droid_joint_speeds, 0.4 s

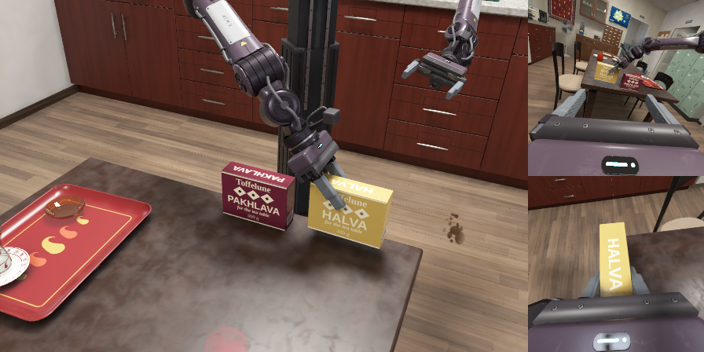R joints 48 47 -63 62 -39 7 -132, 650 -275 862, 49 46 -74, 68 -73 0, 45. L joints -17 60 -38 113 4 28 -137, 378 98 943, 54 -84 -7, -81 -54 21, 110. Torso joints 807. Camera 1347 -697 1401, -80 30 -53, 34 94 1

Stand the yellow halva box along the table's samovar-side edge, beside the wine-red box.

[-0.02, -0.12, -0.08, -0.20, 0.07, 0.08, -0.13, 0.27, 0.00, 0.00, 0.00, 0.00, 0.00, 0.00, 0.00, 0.00, 0.000]
